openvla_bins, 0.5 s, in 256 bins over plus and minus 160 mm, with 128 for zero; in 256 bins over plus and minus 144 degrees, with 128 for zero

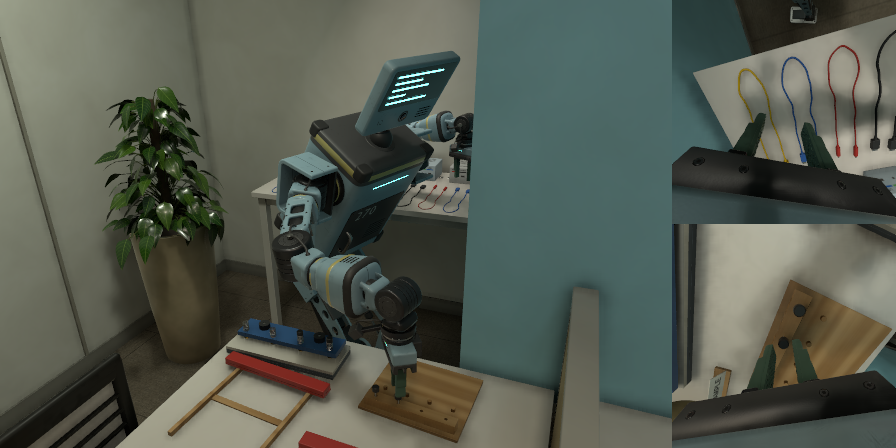R 130 336 1064, 5 92 38, -13 -37 92, 25. L 500 -189 2009, 5 92 39, -61 -28 74, 50. Base. Camera 1547, -5 -92 -38

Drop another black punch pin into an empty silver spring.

127 135 130 128 128 128 57 128 128 128 128 128 128 117 128 128 128
